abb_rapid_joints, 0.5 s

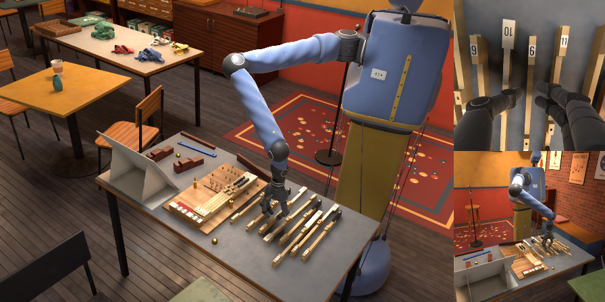R joints 88 46 -123 104 -57 -10 -111, 669 -315 50, 0 -1 -100, -22 -98 1, 22, tips 0 -23 177, 15 21 178, -15 21 178. Torso joints 860. Base. Camera 1999 87 1293, -75 -37 -55, -45 89 2
MoveAbsJ [87.9,45.6,-123.5,104.5,-56.6,-10.1,-111.1], vmax, fine, tool0;
g_MoveTo 21.7;
Set_thumb [0.0,-22.8,176.6];
Set_index [15.2,21.3,178.0];
Set_middle [-15.2,21.5,177.9];
Set_torso [860.3];
Set_base [0.0,0.0,0.0];

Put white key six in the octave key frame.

MoveAbsJ [86.1,45.1,-123.6,103.1,-55.1,-11.0,-112.0], vmax, fine, tool0;
g_MoveTo 21.3;
Set_thumb [0.0,-22.5,176.6];
Set_index [15.2,21.6,178.5];
Set_middle [-15.2,21.1,178.4];
Set_base [0.0,-0.1,0.0];
